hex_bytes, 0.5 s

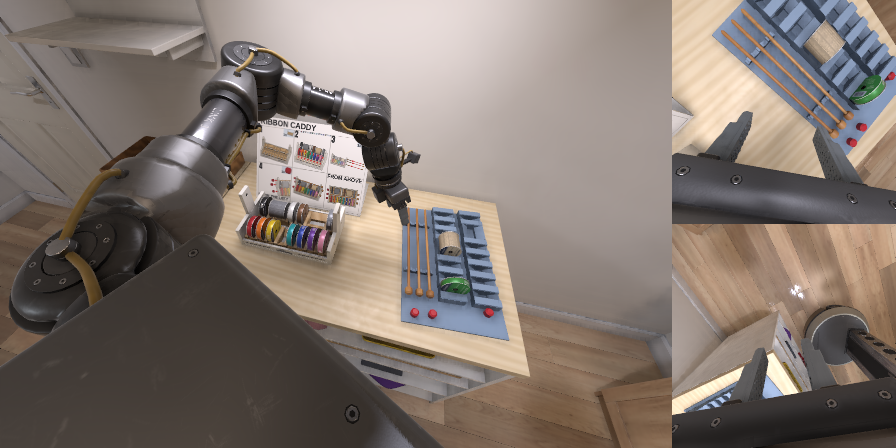R 572 394 -40, 0 100 0, -49 0 -87, 40. L 173 523 484, 35 94 0, 31 -12 -94, 72. Base. Head 40 50. Camera 707, 0 77 64, 100 0 0

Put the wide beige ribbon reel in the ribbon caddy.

800800800800800800A29C7F9F8B5A74B91AB2557A800800800800800
